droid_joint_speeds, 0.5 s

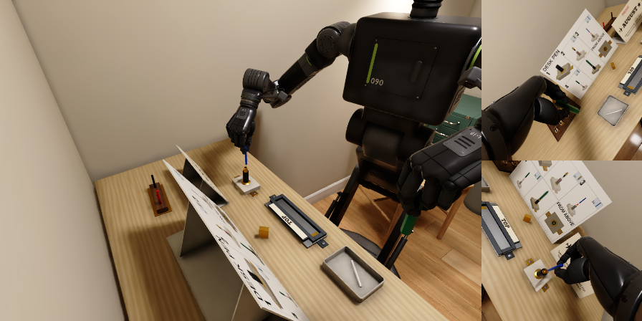R joints -4 43 7 132 46 -84 10, 356 -296 156, 0 0 -100, 96 28 0, 0, tips 16 37 124, 16 55 125, 7 45 64, -10 42 57, -22 41 52. L joints 76 58 -58 112 81 -75 15, 462 211 325, 0 0 -100, -81 59 0, 6, tips 16 -35 124, 24 -57 125, 6 -55 126, -11 -43 56, -22 -42 50. Torso joints 367. Base. Camera 874 251 633, -55 -61 -57, -73 69 -3

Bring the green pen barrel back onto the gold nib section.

[0.00, 0.00, -0.01, -0.01, -0.01, 0.02, -0.01, 1.00, 0.000, 0.000, 0.000, 0.000, 0.000, 0.000, 0.000, 0.000, 0.000, 0.000, 0.000, 0.000, 0.000, 0.000, 0.000, 0.00, 0.00, 0.00, 0.00, 0.00, 0.00, 0.00, 1.00, 0.000, 0.000, 0.000, 0.000, 0.000, 0.000, 0.000, 0.000, 0.000, 0.000, 0.000, 0.000, 0.000, 0.000, 0.000, 0.000, 0.000, 0.000, 0.000]
